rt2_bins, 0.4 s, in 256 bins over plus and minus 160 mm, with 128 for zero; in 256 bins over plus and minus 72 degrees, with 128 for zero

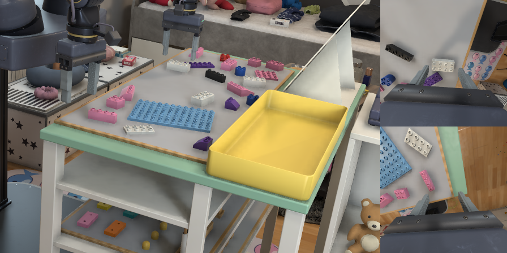R 351 -306 75, 0 0 -100, -18 -98 0, 74. L 372 224 57, 0 0 -100, -100 -10 0, 74. Base. Camera 1007 -1461 545, -30 88 -37, 92 36 12

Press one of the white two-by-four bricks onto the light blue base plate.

0 128 128 128 128 128 128 83 128 130 128 128 128 128 83 128 128 128
